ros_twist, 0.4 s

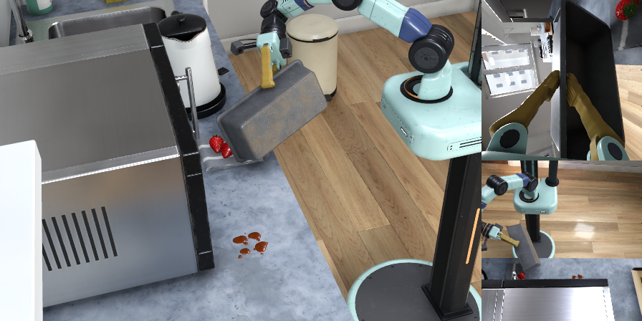R 421 -43 151, 33 90 -30, -35 -19 -92, 3. Camera 730 1159 923, -15 -77 -62, -97 24 -7

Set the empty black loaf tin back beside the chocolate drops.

twist: {linear: {x: 0.009, y: -0.023, z: -0.005}, angular: {x: 0.20, y: 0.10, z: -0.05}}
gripper: {position: 0.000}
